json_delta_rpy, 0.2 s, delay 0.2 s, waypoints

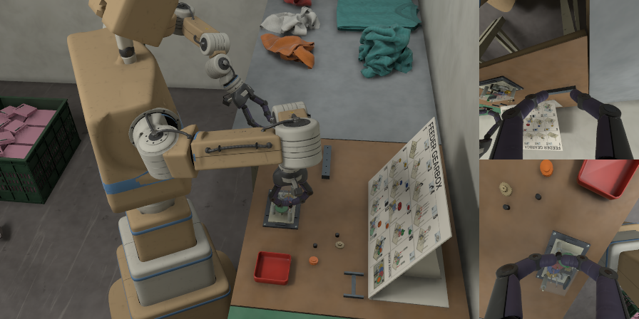R 348 -226 80, 0 0 -100, -98 17 0, 5, tips 0 -12 130, 0 10 130. L 409 113 108, 46 -46 -76, 71 71 0, 35, tips 0 26 146, 0 -25 147. Base. Camera -66 -1200 1196, 21 72 -66, 94 -33 -7

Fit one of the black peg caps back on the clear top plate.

{"right": {"position": {"x": -0.4, "y": 6.5, "z": -11.2}, "rotation": {"roll": -0.1, "pitch": -0.1, "yaw": 1.0}, "grip": 0.00, "thumb": {"thumb_x": 0.0, "thumb_y": 6.9, "thumb_z": -4.2}, "index": {"index_x": 0.0, "index_y": -10.0, "index_z": -6.0}}, "left": {"position": {"x": 0.2, "y": -0.3, "z": 0.1}, "rotation": {"roll": -0.1, "pitch": 0.1, "yaw": -0.4}, "thumb": {"thumb_x": 0.0, "thumb_y": 0.1, "thumb_z": 0.0}, "index": {"index_x": 0.0, "index_y": -0.1, "index_z": -0.1}}, "base": {"forward": 0.6, "left": -0.1, "turn_left": 0.1}}
